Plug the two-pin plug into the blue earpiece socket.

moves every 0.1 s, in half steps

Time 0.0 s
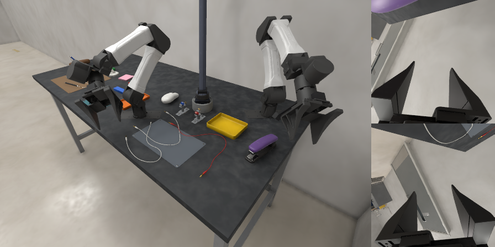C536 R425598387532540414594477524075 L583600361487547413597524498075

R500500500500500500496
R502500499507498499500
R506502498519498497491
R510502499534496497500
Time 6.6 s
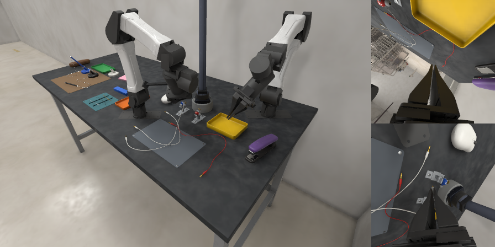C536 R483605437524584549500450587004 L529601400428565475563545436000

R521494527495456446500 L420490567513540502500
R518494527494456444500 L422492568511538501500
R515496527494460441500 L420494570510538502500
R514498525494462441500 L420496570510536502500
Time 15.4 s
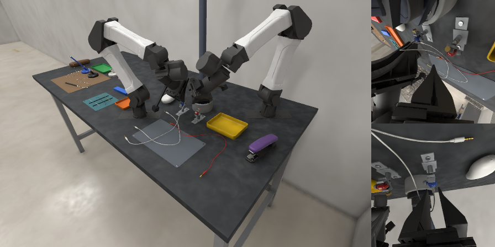C536 R490610449547569555422503562022 L499601431427564522525556421000

hold
hold
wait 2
R495500497501500502500 L509490498501500502500
R492492494 L517476496500502503500
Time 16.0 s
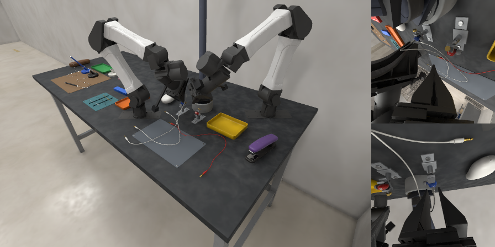C536 R490610448547569555422503563022 L500601431426564522525556421000

R487486488503500500500 L530466492
R484478479 L537458491
R478464469 L542448487
R473452463 L543444486
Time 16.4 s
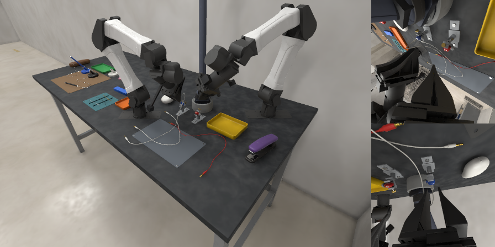C536 R485606444546569556422502563022 L508595429427564523525556421000

R467444460500500500500 L543446486
R466446458 L543452489
R473456466 L535460491
R485470476497500500500 L523470496
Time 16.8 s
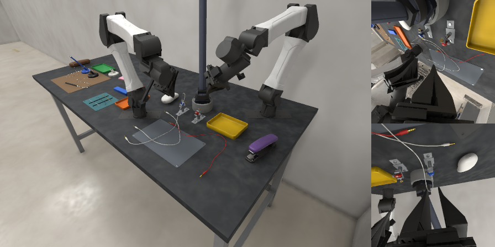C536 R479597437546568556422501563022 L515588427427564523525556421000

R492484485 L511478498
hold
hold
hold
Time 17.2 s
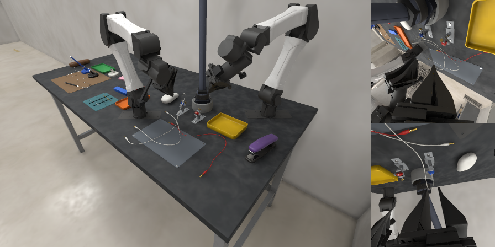C536 R479596436546569556422501563022 L516587426427564523525556421000

hold
hold
hold
hold
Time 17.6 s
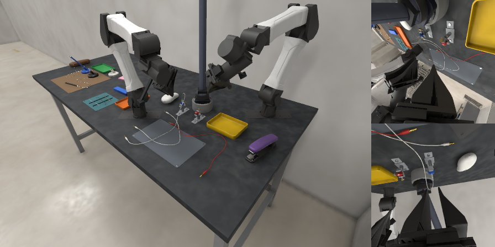C536 R479596436546569556422501563022 L516587426427564523525556421000

hold
hold
hold
hold
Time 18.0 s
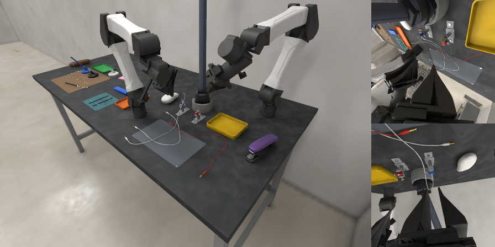C536 R479596436546569556422501563022 L516587426427564523525556421000

done
